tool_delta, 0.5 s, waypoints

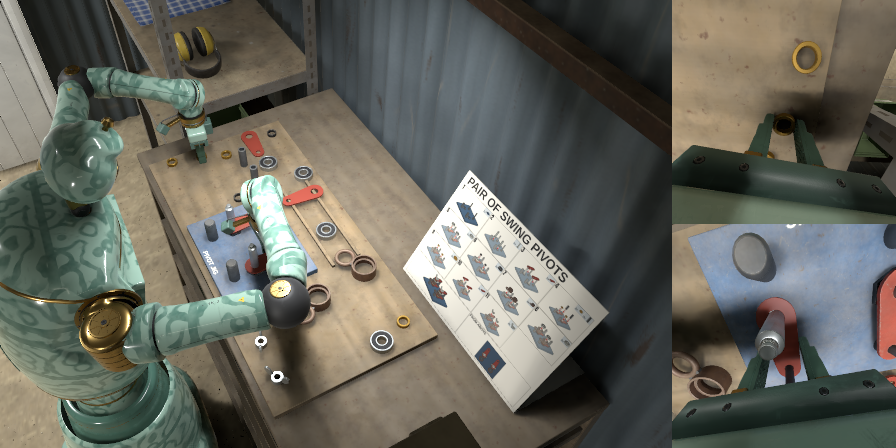R -166 1178 927, 0 100 0, -47 0 88, 41. L -389 1205 1310, 0 100 0, -32 0 95, 29. Base. Camera 1233, -1 75 66, 100 1 0

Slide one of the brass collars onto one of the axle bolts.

R500500501500500500513 L500494484500501500471 B500500500
